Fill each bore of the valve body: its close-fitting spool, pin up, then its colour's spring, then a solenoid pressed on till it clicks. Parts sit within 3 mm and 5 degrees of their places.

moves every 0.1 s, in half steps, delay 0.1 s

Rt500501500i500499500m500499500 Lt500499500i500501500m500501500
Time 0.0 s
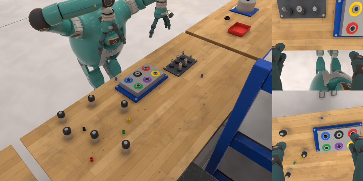C544 R466645480501600500573500568126t500425646i512574647m488574647e394602464 L531655535500600499427499432126t500575645i512426647m488426647e561611603

Rt500509500i500491500m500491500 L500502500t500491500i500509500m500509500
R500502500t500512500i500488500m500488500 Lt500488500i500512500m500512500
R500504500t500511499i500489499m500489499 L500504500t500489500i500511500m500511500
Rt500508499i500490499m500490499 L500502500t500492500i500511500m500511500
Rt500506500i500489500m500489500 Lt500494500i500511500m500511500
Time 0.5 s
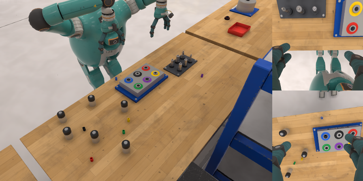C544 R466645480501600500573500568108t500437646i512562647m488562647e394602464 L531655535500600499427499432108t500563646i512438647m488438647e561611603

Rt500506500i500488500m500488500 Lt500494500i500511500m500511500
Rt500506500i500488500m500488500 Lt500494500i500511500m500511500
Rt500507500i500488500m500488500 Lt500493500i500511500m500511500
Rt500508500i500488500m500488500 Lt500492500i500511500m500511500
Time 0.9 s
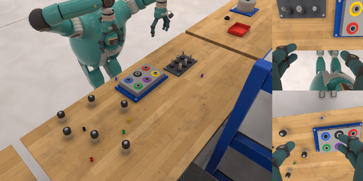C544 R466645480501600500573500568086t500445646i512548647m488548647e394602464 L531655535500600499427499432087t500556646i512451647m488451647e561611603

Rt500509500i500488500m500488500 Lt500492500i500512500m500512500 B502496500
Rt500509500i500488500m500488500 Lt500491500i500512500m500512500 B505490501
Rt500509500i500489500m500489500 Lt500491500i500512500m500512500 B509484502
Rt500509500i500495500m500495500 Lt500491500i500505500m500505500 B512478503
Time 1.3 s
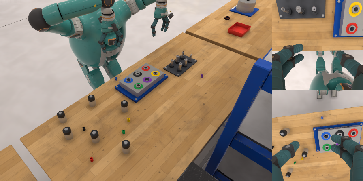C544 R465645478501600500573500568062t500455646i512533647m488533647e393602462 L530655534500600499427499432064t500546646i512465647m488465647e560611601

Rt500512500i500496500m500496500 Lt500489500i500505500m500505500 B514473503
Rt500512500 Lt500488499 B516470504
Rt500504499i500495499m500495499 Lt500495499i500505499m500505499 B517467504
Rt500516495i500485496m500485496 Lt500483495i500515496m500515496 B518466504
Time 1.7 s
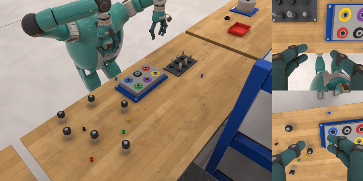C544 R462645466501600500573500569042t500468646i512527647m488527647e391602450 L527655523500600499428499431044t500533646i512472647m488472647e556611591

Rt500506499i500496499m500496499 Lt500496499i500504499m500504499 B519465504
Rt500516496i500491498m500491498 Lt500485496i500509497m500509497 B519466504
Rt500495502i500508502m500508502 Lt500504502i500493502m500493502 B517468504
B515471504
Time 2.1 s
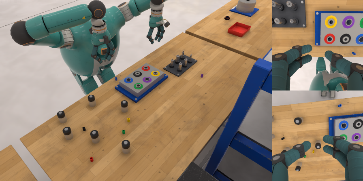C544 R458645450501600500572500570021t500480643i512518645m488518645e387602434 L522655508500600499429499430023t500522643i512481645m488481645e551611576

Rt500491503 B513476503
B510481502
B507487502
Li500499500 B504493501
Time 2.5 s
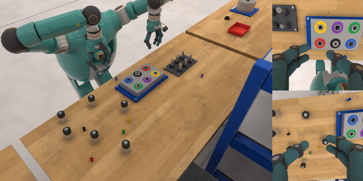C544 R455645439501600500571499570035t500473645i512525646m488525646e384602421 L519655497500600499429499429034t500526645i512475647m488475647e547611565

hold
hold
hold
hold
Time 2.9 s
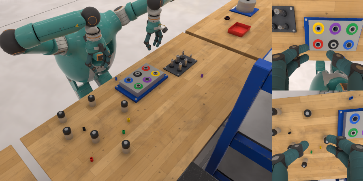C544 R455645437501600500571500570036t500473646i512526646m488526646e384602419 L518655495500600499429499429035t500527645i512474647m488475647e546611564

hold
hold
hold
R486506488t500498500i500502500m500502500 L511510509
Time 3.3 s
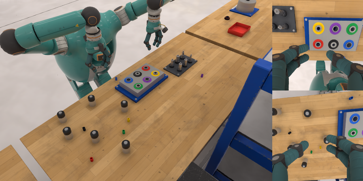C544 R455645437501600500571500570036t500473646i512526646m488526646e384602420 L518655495500600499429499429035t500527645i512474647m488475647e546611564

R468512475 L523520516
R448522456500498500500 L541536527
R430528442 L555548536500498500500
R419532433500498500500 L565554543
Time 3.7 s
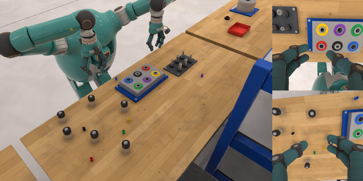C544 R449648432501600500571500571039t500471646i512527646m488527646e377606418 L523660498500600499429499429035t500527645i512474647m488475647e548614569

R418532432 L568556546
R419532431500498503500 L570558546501498499500
R423530435500496503500 L570560546e498522557
R438524448 L568558544
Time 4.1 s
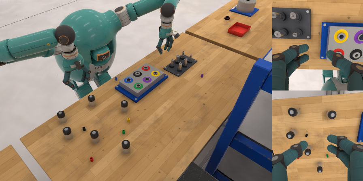C544 R431655417501600500570499572040t500471646i512528646m488528646e359617419 L538672508500600499430499428035t500527645i512474647m488475647e550621582

R459518465 L562552540500498500500
R481510482 L550542533
R495502494 L533528524
L517514512
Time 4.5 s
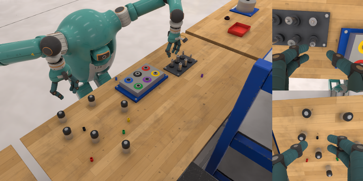C544 R421659409500600500569500573040t500471646i512528646m488528646e351621422 L551683516499600500431499427035t500527645i512474647m488475647e549625591

hold
hold
hold
L494520500t500496500i500505500m500505500
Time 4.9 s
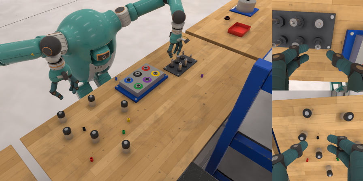C544 R421659409500600500569500573040t500471646i512528646m488528646e351621422 L553685518500600500431500427035t500527645i512474647m488475647e548626593

L490540501
L493548501t500496500i500505500m500505500
L497544500t500496500i500505500m500505500
L500534500t500496500i500505500m500504500
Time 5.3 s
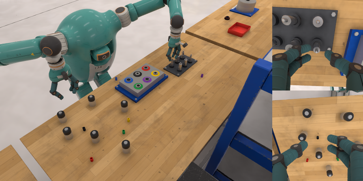C544 R421659409500600500569500573040t500471646i512528646m488528646e351621422 L552693518500600500431500427026t500522645i512479647m488480647e549628593

L500520500t500499500i500501500m500501500
L500508500t500492498i500507498m500507498
L500502500t500498501i500501500m500501500
Lt500494498i500506498m500506498
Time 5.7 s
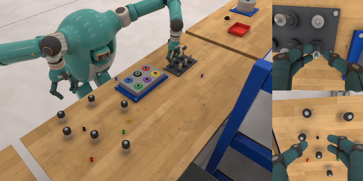C544 R421659409500600500569500573040t500471646i512528646m488528646e351621422 L552697518500600500431500427015t500517644i512484646m488485646e549629593

Lt500502501i500498501m500498501
Lt500498501i500503501m500503501
Lt500498501i500503501m500503501
Lt500496500i500505500m500505500
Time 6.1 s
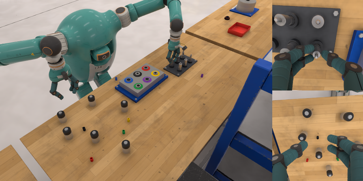C544 R421659409500600500569500573040t500471646i512528646m488528646e351621422 L552697518500600500431500427012t500515645i512486647m488486647e549629593

Lt500495500i500506500m500506500
Lt500501500i500501500m500505500
Lt500499499i500502499m500501499
Lt500494498i500505498m500503498
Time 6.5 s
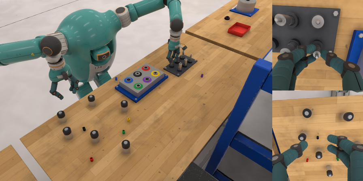C544 R421659409500600500569500573040t500471646i512528646m488528646e351621422 L552696518500600500431500427008t500515646i512488647m488491647e549629593

Lt500490496i500507497m500504497
L500498500t500492497i500506498m500504498
L500482500
L497464497
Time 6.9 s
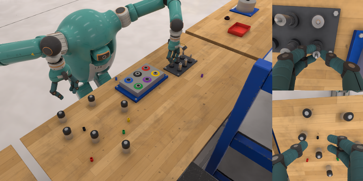C544 R421659409500600500569500573040t500471646i512528646m488528646e351621422 L552696518500600500431500427006t500513645i512489647m488491646e549629593

L484446482i500507497e499482482
L466438463t500493497m500505498e503476465
L448448441t500492497i500508497
L437468430t500491496i500508497m500506498
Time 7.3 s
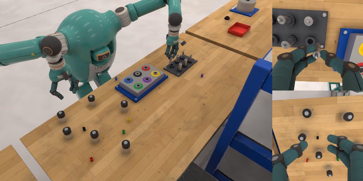C544 R421659409500600500569500573040t500471646i512528646m488528646e351621422 L547685513500600499431500427006t500513645i512489647m488491646e549626589

L432484424
L428488422
L428492422500500500500e497484402
L428494422
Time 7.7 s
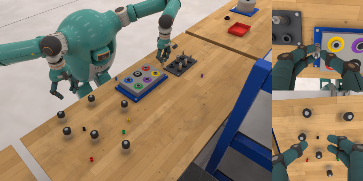C544 R421659409500600500569500573040t500471646i512528646m488528646e351621422 L532681497500600500431500427005t500512645i512489647m488491646e551623571

L429492421
L431494422500500500500
L428492422
L429494424e464488408
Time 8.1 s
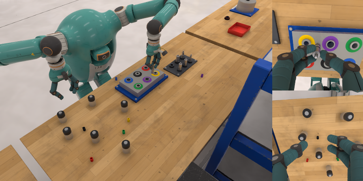C544 R421659409500600500569500573040t500471646i512528646m488528646e351621422 L516680480500600501431501427005t500512645i512489647m488491646e548621550

L431496425
L435502430
L450506446
L467512465
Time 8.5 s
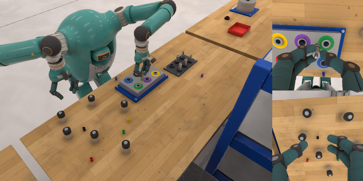C544 R421659409500600500569500573040t500471646i512528646m488528646e351622422 L501679464500600501431501427005t500512645i512489647m488491646e540620531

L485508484
hold
hold
L496510498503500497500
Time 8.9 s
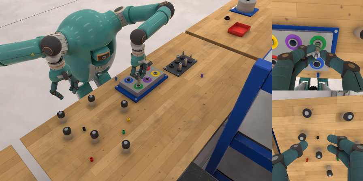C544 R421659409500600500569500573040t500471646i512528646m488528646e351622422 L498681461500600501431500427005t500512645i512489647m488491646e537621525

L492520497507500496500
L494520497
L500514500501500499500
L501512501
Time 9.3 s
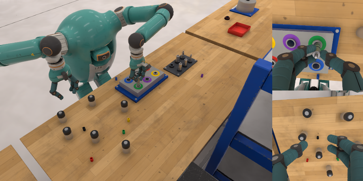C544 R421659409500600500569500573040t500471646i512528646m488528646e351622422 L497684461502600504432504427005t500512645i512489647m488491646e535622523

L499512501
hold
L500502500i500509496
hold
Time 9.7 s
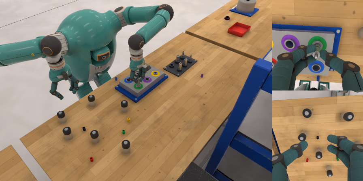C544 R421659409500600500569500573040t500471646i512528646m488528646e351622422 L497686461502600504431504427005t500512645i512489647m488491646e535623522

hold
L500510500
L500520500
L500528500
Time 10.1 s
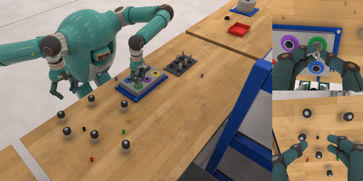C544 R421659409500600500569500573040t500471646i512528646m488528646e351622422 L497688461502600504431504427005t500512645i512489647m488491646e536623522

L500528500
L500522500
L500514500
L500506500
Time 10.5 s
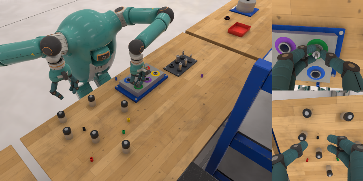C544 R421659409500600500569500573040t500471646i512528646m488528646e351622422 L497693461502600504431504427005t500512645i512489647m488491646e536626522

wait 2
L501502499t500493497i500507497m500504498
Lt500498499i500502499m500501499
L500502500t500501500i500499500m500499500
Lt500502500i500498500m500498500
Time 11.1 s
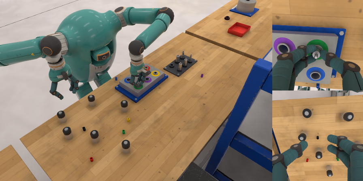C544 R421659409500600500569500573040t500471646i512528646m488528646e351622422 L497694461502600504431504427006t500513645i512489647m488490646e536627522

Lt500503500i500497500m500497500
Lt500504500i500495500m500496500
Lt500512500i500486500m500485500
L500498500i500483500m500485500
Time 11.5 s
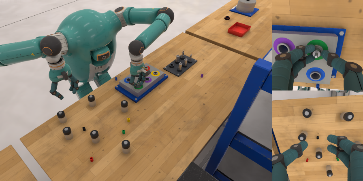C544 R421659409500600500569500573040t500471646i512528646m488528646e351622422 L497694461502600504431504427014t500517645i512485646m488486646e536627522

L500484500i500488500m500490500
L504466502i500496500
L523452516i500501500e509470527
L547450536
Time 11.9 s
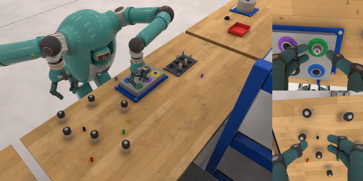C544 R421659409500600500569500573040t500471646i512528646m488528646e351622422 L498689461502600504431504427036t500527645i512472646m488474646e536625522

L569464551
L583484560499500501500
L585496563
L585502563
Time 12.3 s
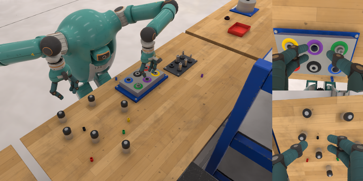C544 R421659409500600500569500573040t500471646i512528646m488528646e351621422 L514683472502600502431503427036t500527645i512473646m488474646e543622536

L585504563500500500500e528506586
L585506563499500501500e522506586
L585506563e515504581
L585504563
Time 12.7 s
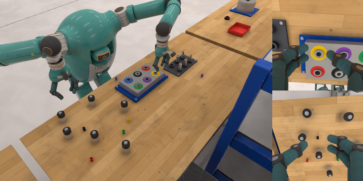C544 R421659409500600500569500573040t500471646i512528646m488528646e351621422 L532684486501600501431502427036t500527645i512473646m488474646e550623555

L585506563500500500500
L584506561499500501500
L581504561
L579504558
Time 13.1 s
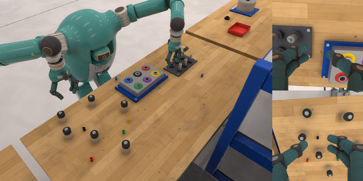C544 R421659409500600500569500573040t500471646i512528646m488528646e351621422 L551685499500600500431500427036t500527645i512473646m488474646e552625572

L561504545500500500500
L541502530
L522500515
L507500504
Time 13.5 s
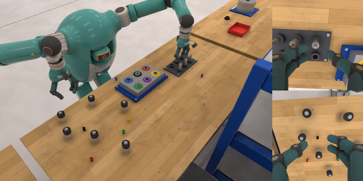C544 R421659409500600500569500573040t500471646i512528646m488528646e351621422 L563685508500600500431500427036t500527645i512473646m488474646e552627581

hold
hold
hold
L500520500t500496500i500504500m500504500
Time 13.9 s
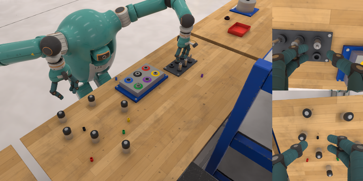C544 R421659409500600500569500573040t500471646i512528646m488528646e351621422 L563685508500600500431500427036t500527645i512473646m488474646e552627582

L500540500
L500546500t500496500i500504500m500504500
L500542500t500496500i500504500m500504500e501506499
L500532500t500498500i500501500m500501500
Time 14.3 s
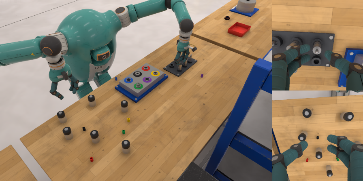C544 R421659409500600500569500573040t500471646i512528646m488528646e351621422 L563693508500600500431500427028t500523645i512478646m488478646e552629582

L500518500t500495499i500504499m500504499
Lt500499500i500501500m500501500
L500502500t500496499i500503499m500503499
Lt500500501i500500501m500500501
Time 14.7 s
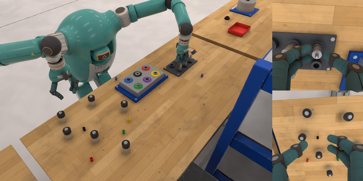C544 R421659409500600500569500573040t500471646i512528646m488528646e351621422 L563697508500600500431500427020t500518645i512481646m488481646e552630581

Lt500496499i500503500m500503500
Lt500498501i500502501m500502501
L499500501t500496500i500504500m500504500
Li500504500m500504500
L499500501t500496500i500505500m500505500
